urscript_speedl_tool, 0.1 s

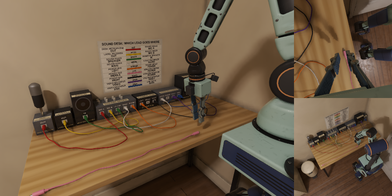R 225 347 645, 15 99 8, 49 0 -87, 23. Base. Camera 437, -1 36 93, 100 2 0

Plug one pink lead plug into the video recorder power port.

speedl(in_tool([-0.004, 0.007, -0.005, -0.01, 0.00, 0.03]), a=5)
rq_move(212)
set_base([0.000, 0.000, 0.00])
